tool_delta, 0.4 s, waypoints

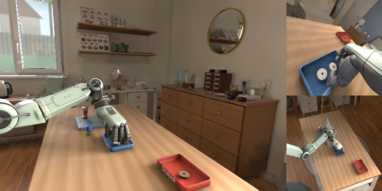R -107 334 688, 0 100 0, 79 0 -62, 25, tips 22 25 129, 22 87 130, 8 53 90, -13 48 80. Base. Camera 345, 0 18 98, 100 -2 0

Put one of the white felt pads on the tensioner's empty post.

R500500511500500500496t501502500i500497500m500499500r500500499 B500500500
